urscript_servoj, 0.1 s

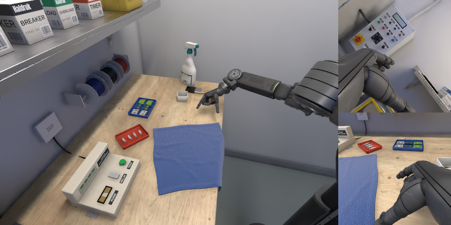R joints -55 15 79 78 112 -72 -28, 17 -600 962, 53 44 -73, 63 -78 -1, 61, tips 13 -11 103, 13 89 104, 5 36 63, -8 34 55, -18 33 50. L joints 38 47 -29 112 89 -18 70, 555 111 1307, 8 -98 17, -99 -9 -7, 81, tips 13 10 103, 18 -89 104, 3 -89 105, -11 -90 102, -24 -88 86. Torso joints 841. Camera 505 -96 1501, -37 -68 -63, -87 49 -2
servoj([-0.9660, 0.2704, 1.3818, 1.3619, 1.9559, -1.2591, -0.4848]) # right
rq_move(63) # right
set_thumb([0.013, -0.011, 0.103]) # right
set_index([0.013, 0.089, 0.104]) # right
set_middle([0.005, 0.036, 0.063]) # right
set_ring([-0.008, 0.034, 0.055]) # right
set_little([-0.018, 0.033, 0.050]) # right
servoj([0.6558, 0.8155, -0.5014, 1.9523, 1.5494, -0.3056, 1.2153]) # left
rq_move(0) # left
set_thumb([0.013, 0.010, 0.103]) # left
set_index([0.018, -0.089, 0.104]) # left
set_middle([0.003, -0.089, 0.105]) # left
set_ring([-0.011, -0.090, 0.102]) # left
set_little([-0.024, -0.088, 0.086]) # left
set_torso([0.841])

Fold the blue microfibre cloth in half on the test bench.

servoj([-1.0280, 0.2296, 1.4358, 1.3269, 1.9672, -1.2737, -0.5425]) # right
set_thumb([0.013, -0.010, 0.103]) # right
set_middle([0.006, 0.037, 0.063]) # right
set_ring([-0.008, 0.034, 0.056]) # right
servoj([0.6583, 0.8153, -0.5028, 1.9519, 1.5444, -0.3063, 1.2208]) # left
